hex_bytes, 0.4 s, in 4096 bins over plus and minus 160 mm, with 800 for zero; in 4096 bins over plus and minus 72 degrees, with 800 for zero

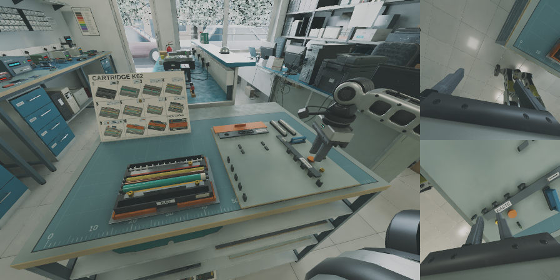R 353 334 366, -1 100 0, 18 0 98, 29. L -478 208 14, 0 100 0, 91 0 42, 110. Base. Head -25 37. Camera 428, 0 60 80, 100 0 0

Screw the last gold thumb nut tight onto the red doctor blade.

5A484A90A8047F65F1BD0800800800800800800000800800800800800
